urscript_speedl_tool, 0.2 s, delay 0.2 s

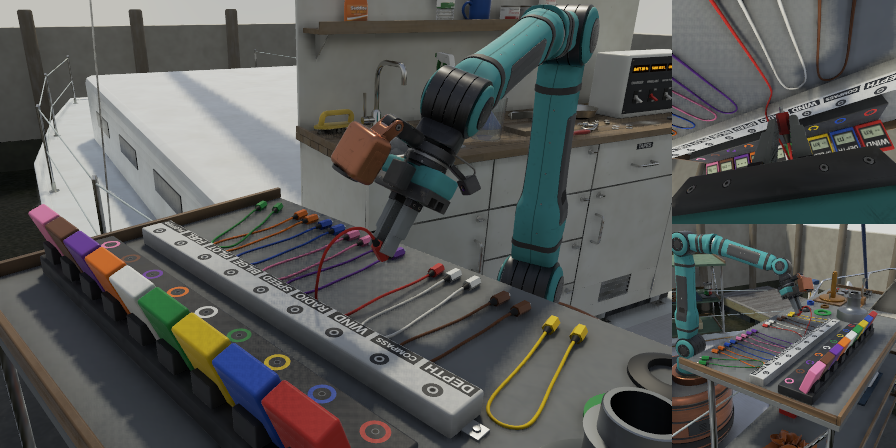R 69 318 722, -45 85 -28, 54 0 -84, 17. Camera 436, 0 37 93, 100 0 0

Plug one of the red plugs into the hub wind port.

speedl(in_tool([-0.077, 0.066, 0.094, 0.10, -0.69, 0.08]), a=5)
rq_move(255)
